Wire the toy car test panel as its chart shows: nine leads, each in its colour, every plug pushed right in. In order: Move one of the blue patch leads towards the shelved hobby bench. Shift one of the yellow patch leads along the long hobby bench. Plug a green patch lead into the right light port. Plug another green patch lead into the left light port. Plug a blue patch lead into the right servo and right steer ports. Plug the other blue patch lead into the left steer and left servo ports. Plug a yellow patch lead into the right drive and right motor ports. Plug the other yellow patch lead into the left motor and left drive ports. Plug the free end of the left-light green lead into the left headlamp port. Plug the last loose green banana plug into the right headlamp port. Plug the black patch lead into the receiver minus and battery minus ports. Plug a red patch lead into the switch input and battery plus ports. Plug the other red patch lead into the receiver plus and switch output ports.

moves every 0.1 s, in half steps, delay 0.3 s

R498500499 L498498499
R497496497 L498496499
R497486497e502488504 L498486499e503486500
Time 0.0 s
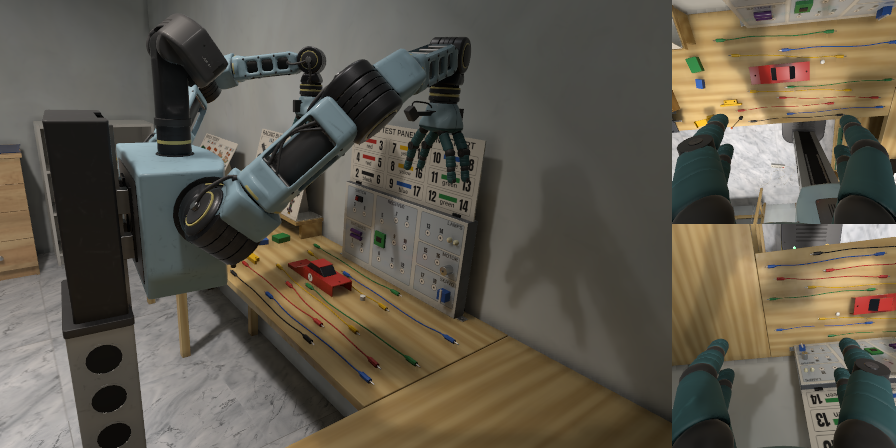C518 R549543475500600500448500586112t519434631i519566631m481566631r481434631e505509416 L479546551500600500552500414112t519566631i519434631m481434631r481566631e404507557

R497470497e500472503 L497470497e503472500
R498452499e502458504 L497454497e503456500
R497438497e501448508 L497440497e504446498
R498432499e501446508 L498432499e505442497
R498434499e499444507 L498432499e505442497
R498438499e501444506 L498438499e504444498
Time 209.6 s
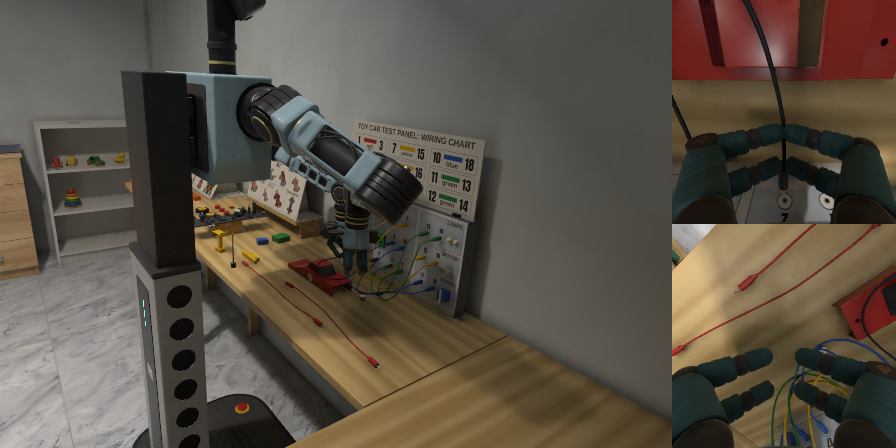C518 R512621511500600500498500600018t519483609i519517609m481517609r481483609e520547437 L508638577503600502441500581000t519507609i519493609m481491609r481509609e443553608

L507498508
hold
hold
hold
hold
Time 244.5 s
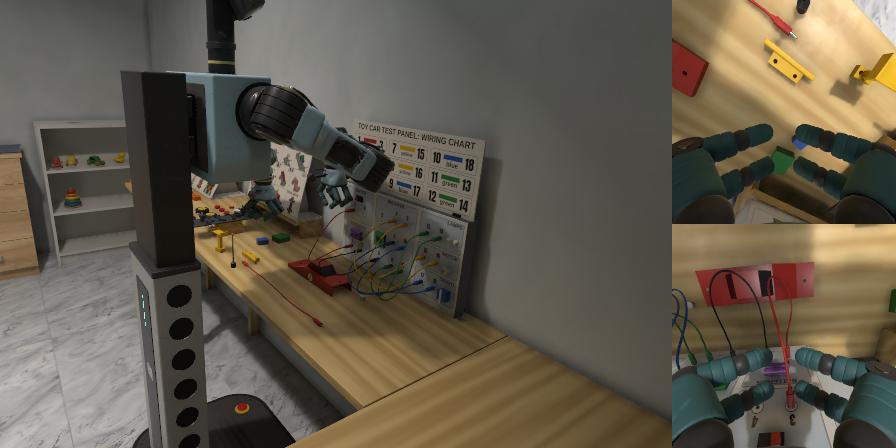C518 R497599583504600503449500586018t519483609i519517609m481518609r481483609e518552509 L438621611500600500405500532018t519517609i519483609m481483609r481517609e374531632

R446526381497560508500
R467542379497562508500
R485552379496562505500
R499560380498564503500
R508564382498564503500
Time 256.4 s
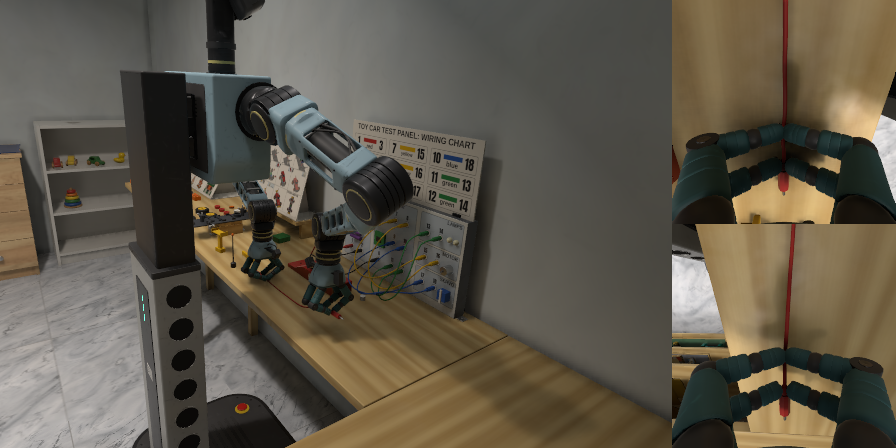C518 R496638487501599488581506559000t519494610i519508610m481510608r481491608e515546431 L447648555502600497422500438000t519506609i519493610m481491609r481509609e409567618

R498404546494472525500 L507384530502532501500e515442541
R500390550495468526500 L507378538501538506500t500497498e514436542
R501386556498464526500e535488540 L508378540501542513500m500503498e519432539
R503386560499460524500 L510380544501544518500
R508396573506454519500 L514390548500550517500
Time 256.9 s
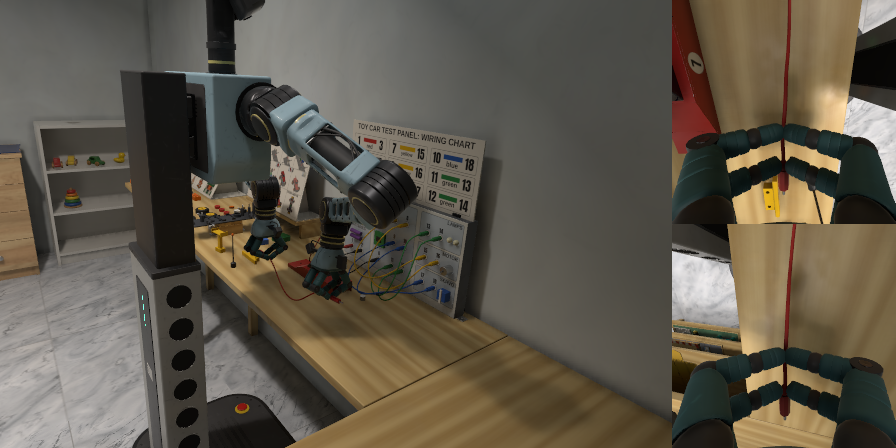C518 R495626494489598481571521567000t519494610i519508610m481510608r481491608e519547436 L450628557502600497414500449000t519506610i519493610m481491609r481509609e411558624

R513410584513446512500 L521404553498554513500
R519434596519440504500 L526430556498558503500
R521456603520434500500 L530452557498560493500
R526474606518432496500 L535474558498560486500
R528486607515432493500 L537486557499558484500
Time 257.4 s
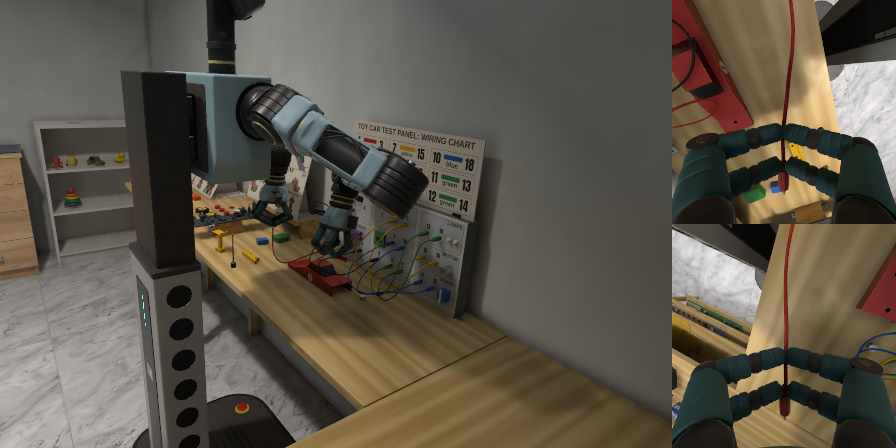C518 R496605508482596480544526586000t519494610i519508610m481510608r481491608e526547447 L453606567492600498402492480000t519506610i519493610m481491609r481509609e413545631

R528492607513432489500 L537494557501558488500
R531496607511432486500 L536496556503556492500
R532496605507430488500 L535496558502556497500
R533496604503432490500 L536496556501556498500
R533498594499438492500 L534498552501552498500
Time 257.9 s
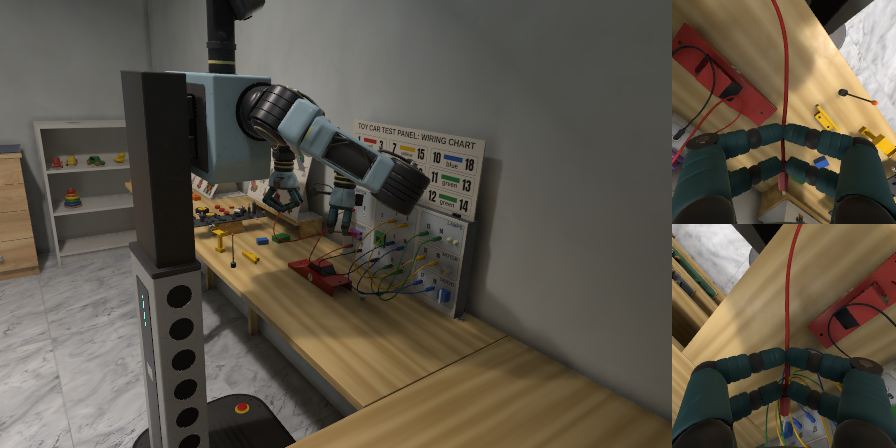C518 R502601527492598484505516599000t519494610i519508610m481510608r481491608e529550463 L459602577498600498401499517000t519506610i519493610m481491609r481509609e408539634

R534502582498446493500 L532500544501546498500
R536508566496458495500 L531502533501540498500
R539514551498466496500 L529504521501534498500e518490499
R542520538500472497500 L529508511501528498500
R542524531501478498500 L530508507501526498500
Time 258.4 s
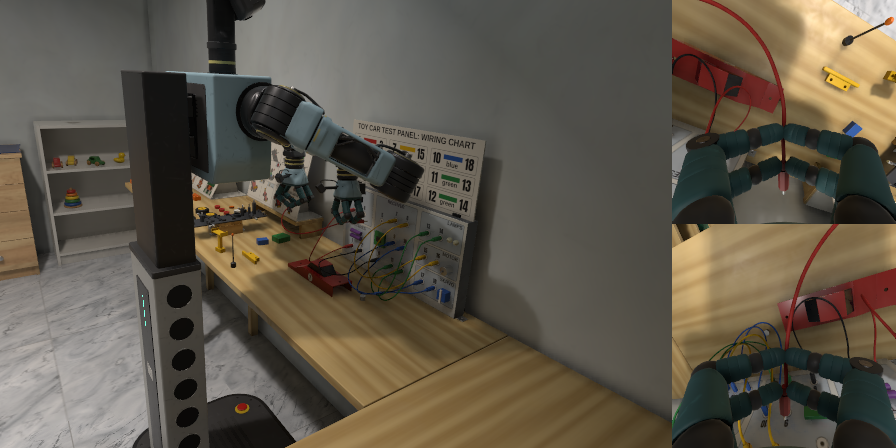C518 R508601548505599485462516591000t519494610i519508610m481510608r481491608e530549484 L467602589500600499414500552000t519506610i519493610m481491609r481509609e407535635

R538524526503482500500 L526508505500522500500
R531520518503486500500 L523508502500518500500
R519512511
hold
hold
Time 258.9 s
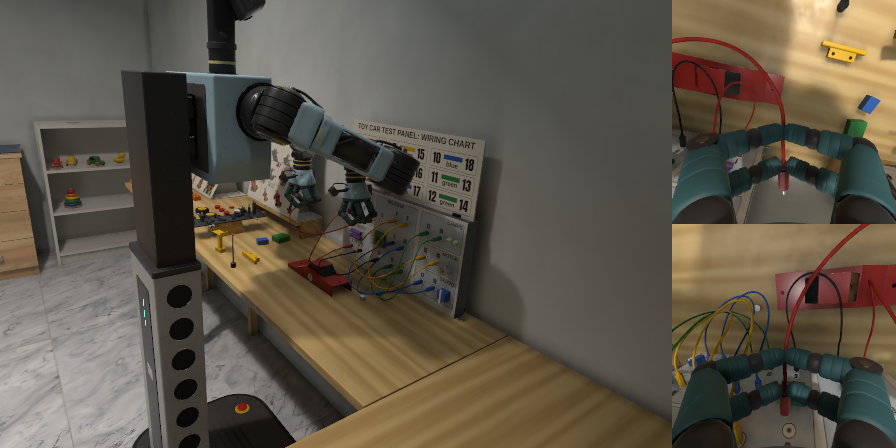C518 R517605557509598485444517581000t519495610i519508610m481510608r481491608e529548491 L473603592500600500428500570000t519506610i519493610m481491609r481509609e411535634

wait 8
L500498497
hold
hold
hold
R508500503501498498500
R515500506501496498500
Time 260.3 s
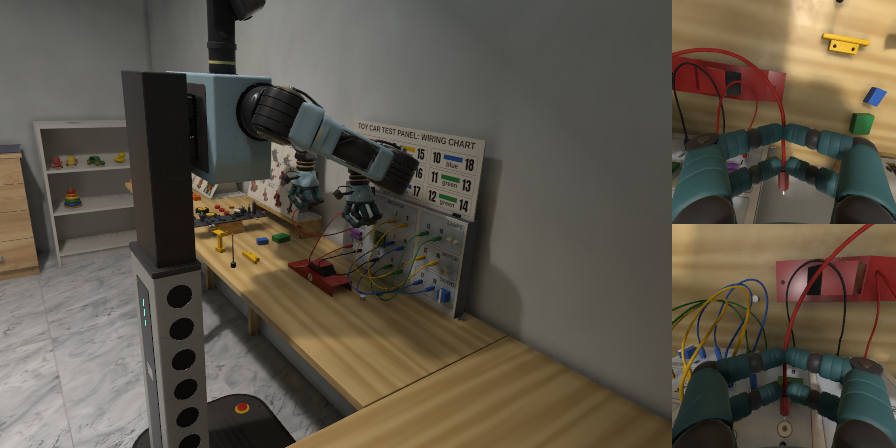C518 R519606558510599486442517580000t519495610i519508610m481510608r481491608e529548491 L475604592500600500430500572000t519506610i519493610m481491609r481509609e412535634

R518500509
R516498509501496498500
R514498508
R511498508
R508498506
hold
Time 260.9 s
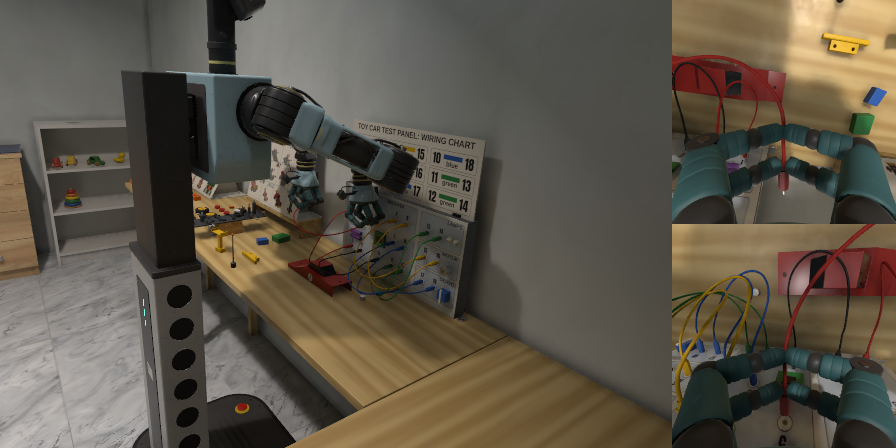C518 R522606560511599487440517578000t519495610i519508610m481510608r481491608e529547492 L475604592500600500430500572000t519506610i519493610m481491609r481509609e412535634

hold
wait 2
R503500502t500505496i500491494m500494496r500506496
R506498505t500510491i500485487m500487490r500513490
R510498507t500515485i500478477m500480481r500519481
R514498511t500516483i500477474m500479478r500521478
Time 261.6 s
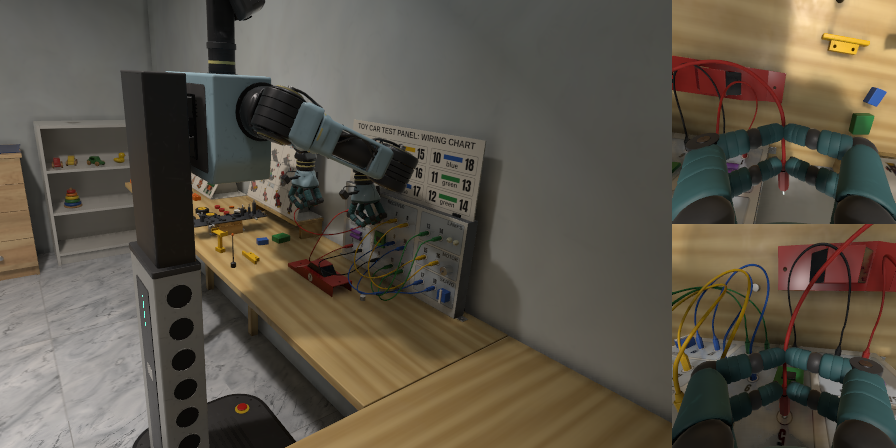C518 R523606561511599487440517578000t519495610i519508610m481510608r481491608e529547493 L475604592500600500430500572000t519506610i519493610m481491609r481509609e412535634

R517498510t500516484i500478475m500481480r500519479
R519498511
R517500510
hold
hold
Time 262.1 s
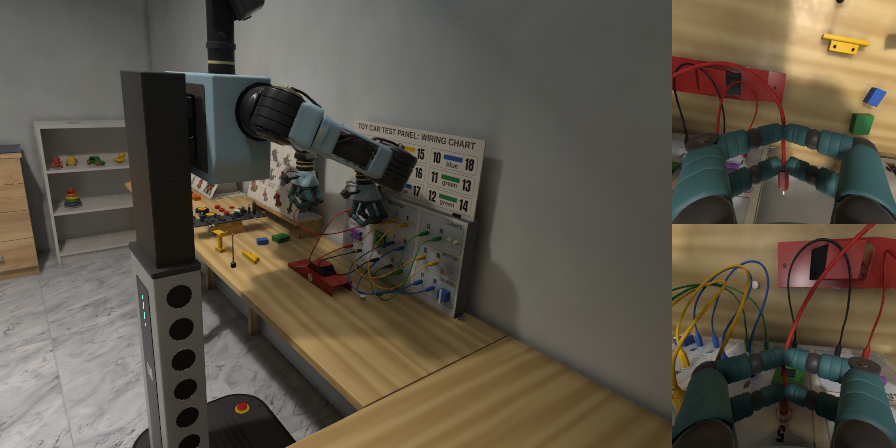C518 R525606562511599487440517578000t519495608i519506608m481507607r481493607e528547494 L474604592500600500430500572000t519506610i519493610m481491609r481509609e412535634

hold
R508500503t500515485i500478476r500519480
R504500501t500510490i500484484m500486487r500514487
R501498498t500498497i500498495m500499497r500501497
R497492498t500489500i500510500m500509502r500491502
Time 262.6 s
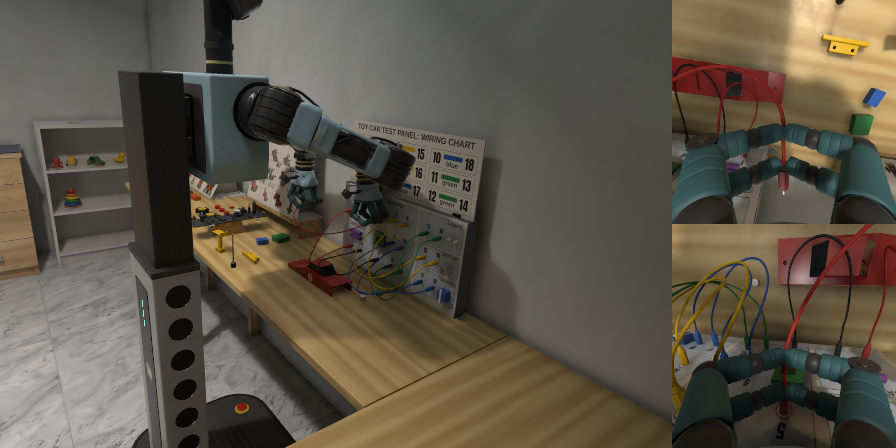C518 R525606563511599487440517578000t519495608i519506608m481507607r481493607e528547494 L474603592500600500430500572000t519506610i519493610m481491609r481509609e412535634

R494482495t500487501i500512501m500511502r500489502e506488499
R486472492t500488502i500513502m500512503r500488503
R465460477502506501500t500495501i500506502m500506502r500493502
R445454460505514504500t500499500m500502501r500498501 L499498494
R427462437508528506500t500501500i500499500m500499500 L513496482500502500500
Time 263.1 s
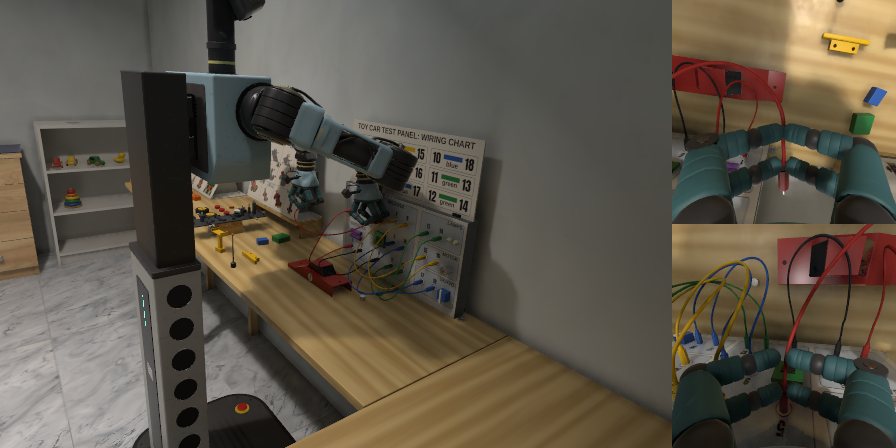C518 R525605563511599487440517578013t519485609i519514608m481514608r481486608e529545494 L475604593500600499430500572000t519506610i519493610m481491609r481509609e412535634

R418478415512540511500m500499500r500501500 L530494465500506500500
R416490401514548511500 L557492443500510500500
R422496390516552512500 L577488425500514500500
R443502381514552508500 L588488414501516498500
R472508375512550507500 L591488413501516498500
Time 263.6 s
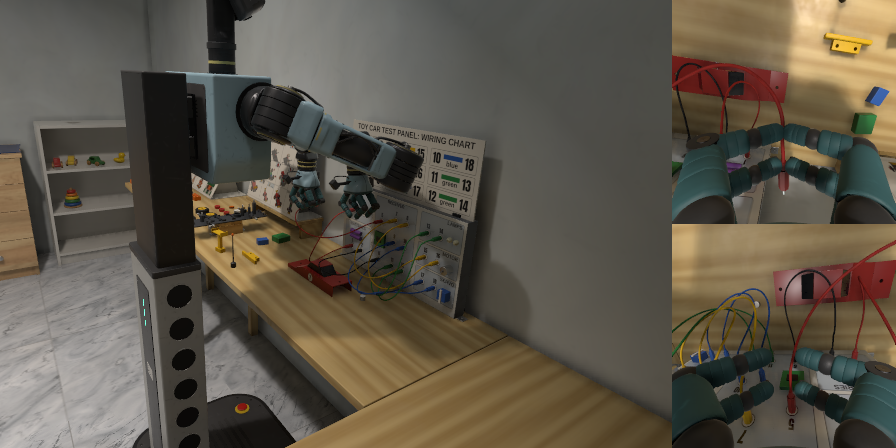C518 R515598555508599490450512586019t519482609i519517609m481518609r481482609e531546486 L476604591500600499431500572000t519506610i519493610m481491609r481509609e415535633

R508516377506544505500 L585494428501514498500
R537520383505536504500 L577502452e575500449
R550520398500528503500 L566512481500506497500
R553518415499522502500 L558520505500504497500
R542514436497516500500 L546522519
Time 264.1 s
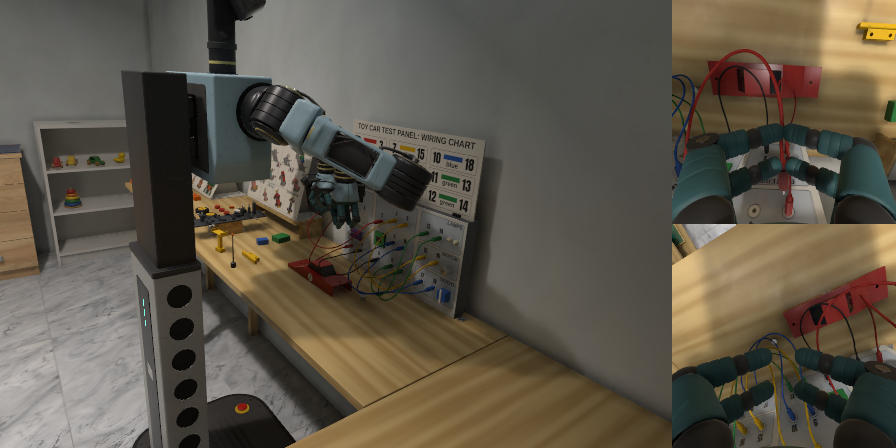C518 R506599530501600500484500599018t519482609i519517609m481517609r481483609e529546454 L495602574499600500439500579000t519506610i519493610m481491609r481509609e438538622

R530510455498510499500 L533520522
R516504475498506499500 L520514517
hold
R501500496
hold
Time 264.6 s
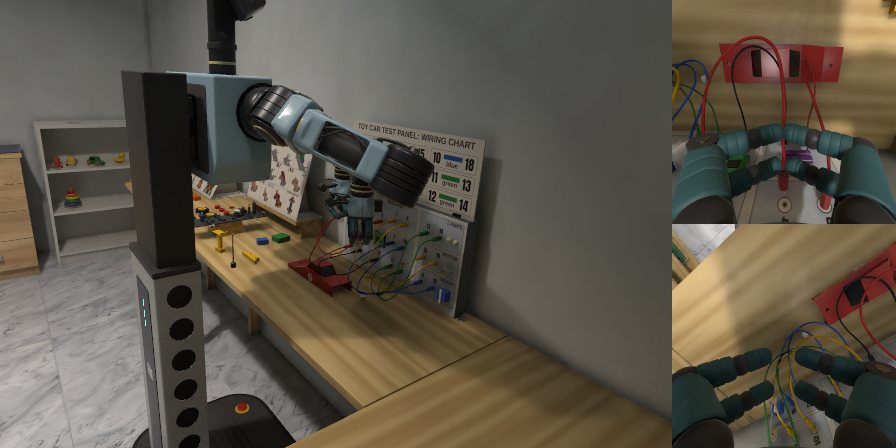C518 R516603515500600500497500600018t519482609i519517609m481517609r481483609e525539439 L506606575500600500441500581000t519506610i519493610m481491609r481509609e443538617

hold
hold
hold
R497498500
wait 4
L496498502
hold
hold
hold
L504500505501498498500
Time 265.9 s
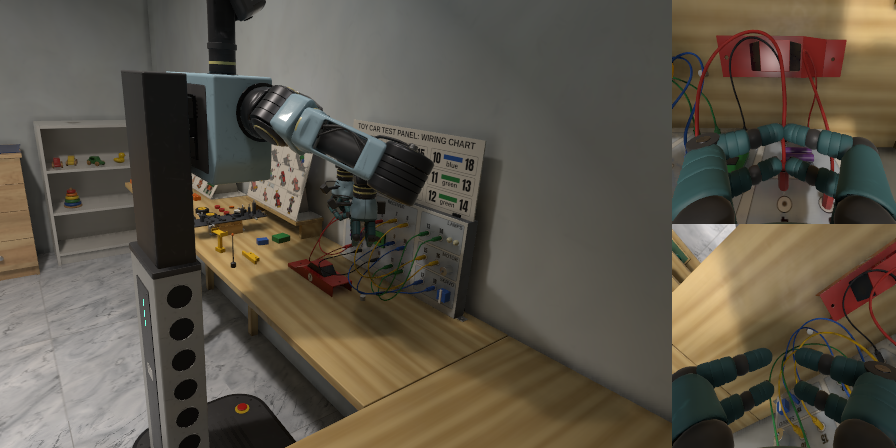C518 R516603514500600500498500600018t519482609i519517609m481517609r481483609e525539439 L506606576500600500441500581000t519506610i519493610m481491609r481509609e443539617

L510500510504498495500
L516500512504496495500
L516500512504498495500
L514498511
L512498511
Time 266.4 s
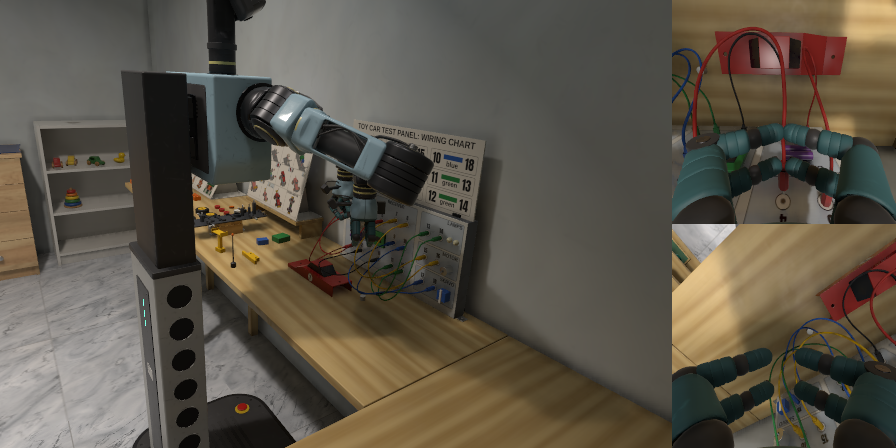C518 R516603514500600500498500600018t519482609i519517609m481517609r481483609e525539439 L508606577502600501440500580000t519506610i519493610m481491609r481509609e443538617

hold
hold
hold
hold
hold
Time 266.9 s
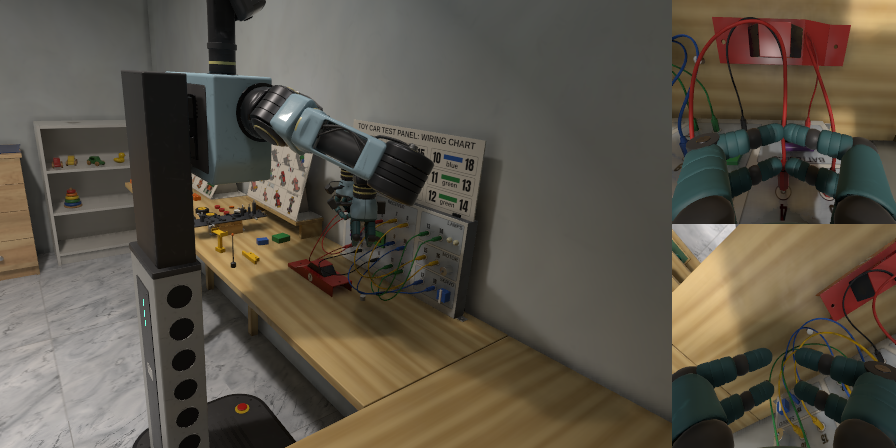C518 R516603514500600500498500600018t519482609i519517609m481517609r481483609e525539439 L510606579503600502440500580000t519506610i519493610m481491609r481509609e444538617

L502498504t500494496i500509494m500507495r500493495
L505498506t500489491i500516486m500515488r500485488
L509498512t500485485i500522476m500521478r500479478
L512498514t500484483i500523473m500522476r500478476
L515500513t500484484i500522474m500520478r500480478
L517498515i500523474
L517500515
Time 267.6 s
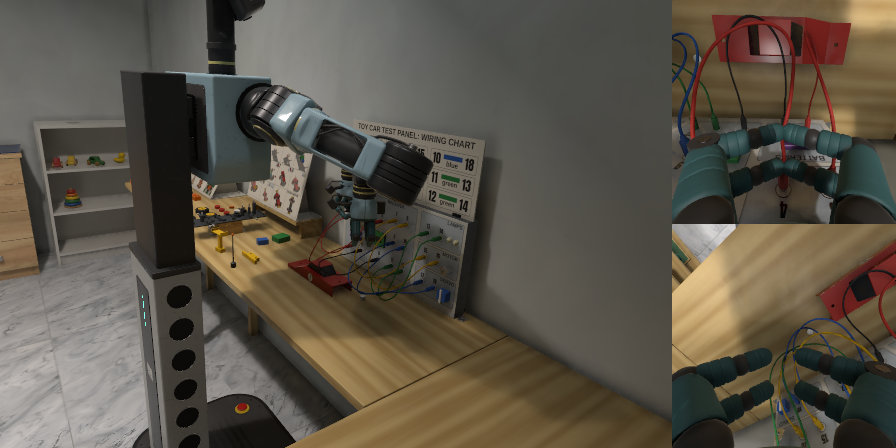C518 R516603514500600500498500600018t519482609i519517609m481517609r481483609e525539439 L511606579503600502440500580000t519505609i519494609m481493608r481507608e444538616

hold
hold
hold
hold
L505500506t500486486i500520477m500519480r500482480
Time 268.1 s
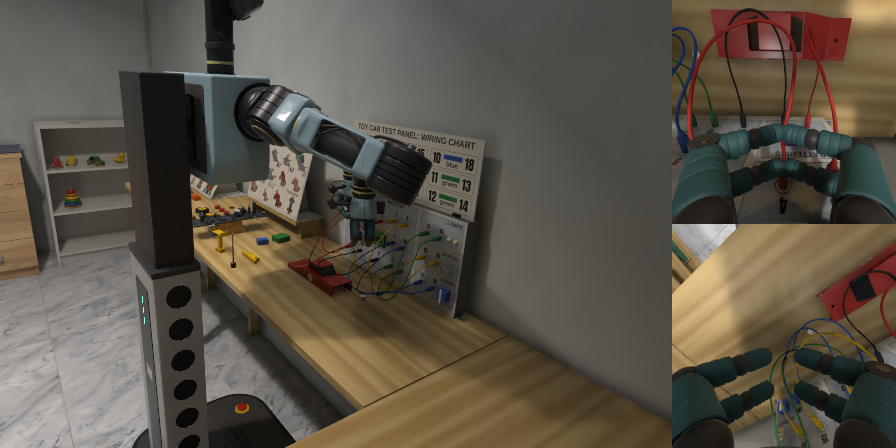C518 R516603514500600500498500600018t519482609i519517609m481517609r481483609e525539439 L512606580503600502440500580000t519505609i519494609m481493608r481507608e445538615

L502500504t500496494i500510489m500509491r500491491
L499496502t500508499i500495498m500495499r500505499
L496492499t500512500i500489500m500490501r500510501
L492482497t500512501i500487501m500488502r500512502
L482470491t500508502i500490502m500490503r500510503
L459458478500494500500t500502501i500496501m500496501r500504501
L437454468499488502500e479480525
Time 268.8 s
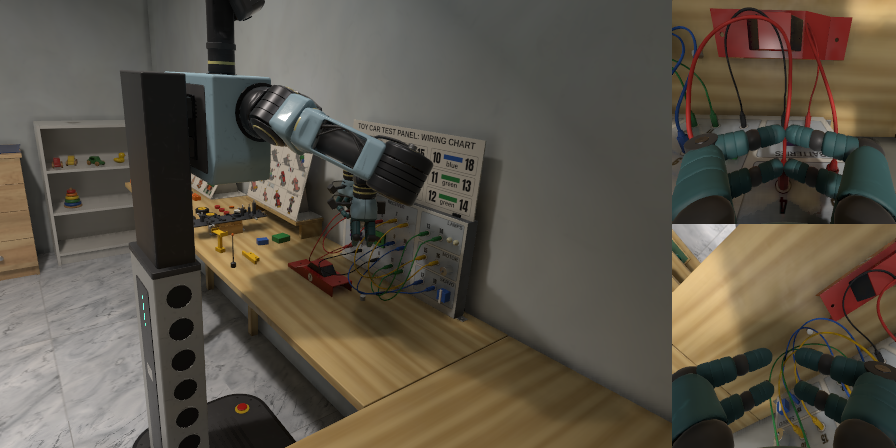C518 R516603514500600500498500600018t519482609i519517609m481517609r481483609e525539439 L512606580503600502440500580003t519511607i519491607m481490607r481509607e445538616

L409464455498476503500m500501500
L389478448498468503500
L374488445498462503500
L369494446496460505500
L364502455496464505500
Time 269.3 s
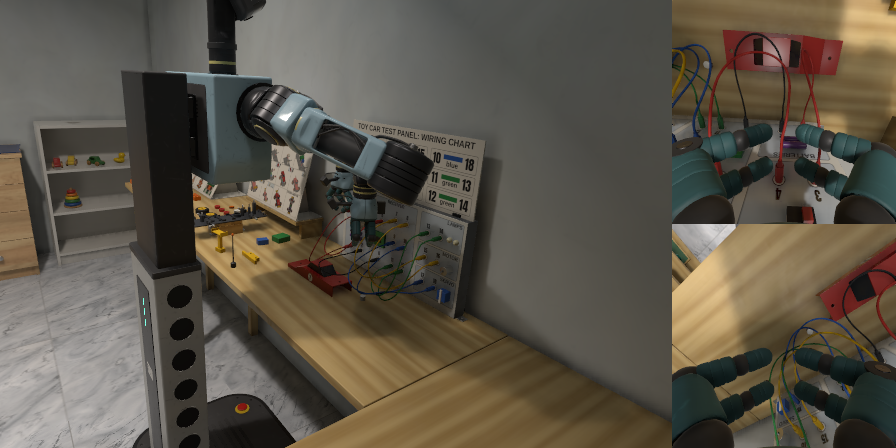C518 R516603514500600500498500600018t519482609i519517609m481517609r481483609e525539439 L505599576503600502436500576019t519517609i519482609m481482609r481518609e441535620

L364508465496470505500
L374514479498478503500e443516527
L390518491498486503500e444510526
L414518499
L438516504499496502500
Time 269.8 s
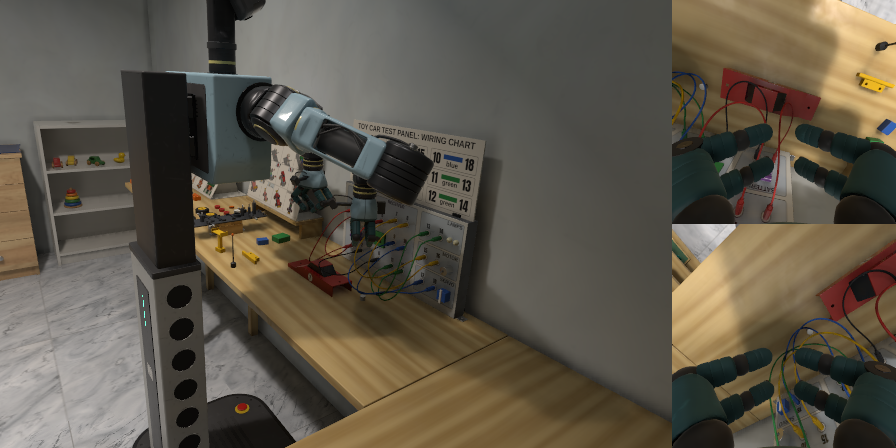C518 R516603514500600500498500600018t519482609i519517609m481517609r481483609e525539439 L479598566501600501419500558018t519517609i519482609m481483609r481518609e432538626

L463510503
hold
hold
hold
hold
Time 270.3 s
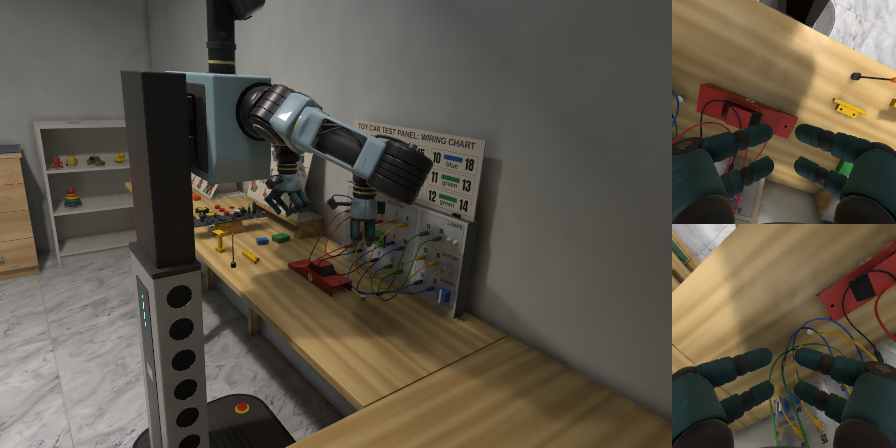C518 R516603514500600500498500600018t519482609i519517609m481517609r481483609e525539439 L463601565501600500415501553018t519517609i519482609m481483609r481518609e422540630

hold
L497500500
hold
hold
hold
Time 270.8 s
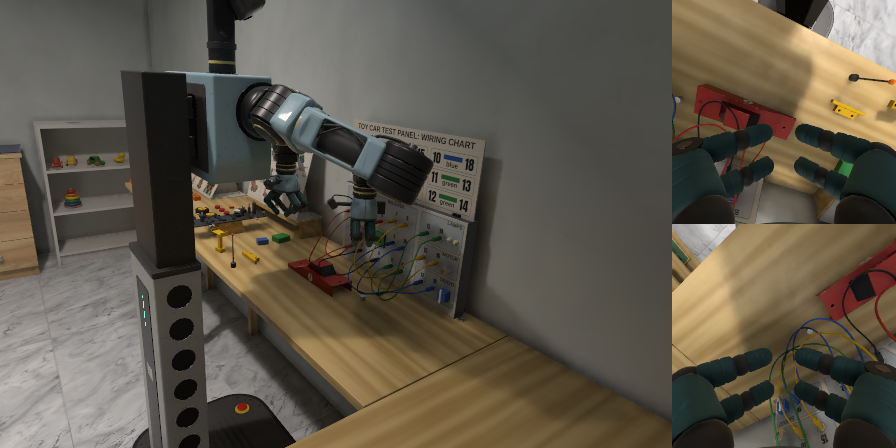C518 R516603514500600500498500600018t519482609i519517609m481517609r481483609e525539439 L462601565500600500415500553018t519517609i519482609m481483609r481518609e422540630

hold
hold
hold
hold
hold
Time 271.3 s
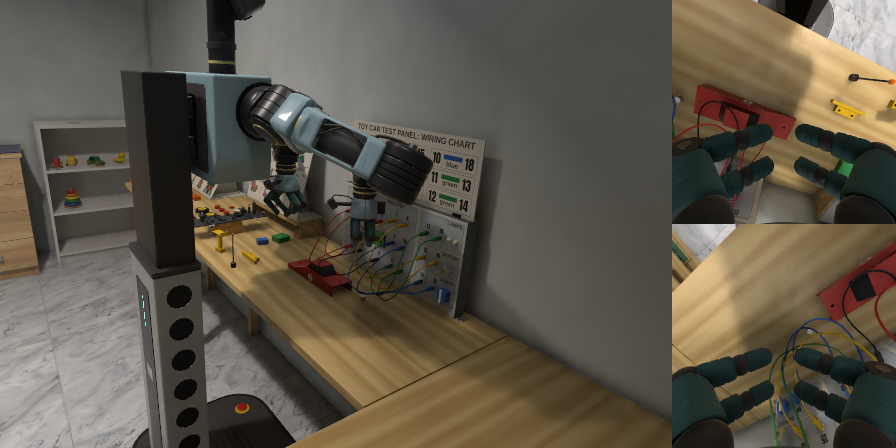C518 R516603514500600500498500600018t519482609i519517609m481517609r481483609e525539439 L462601565500600500415500553018t519517609i519482609m481483609r481518609e422540630

done
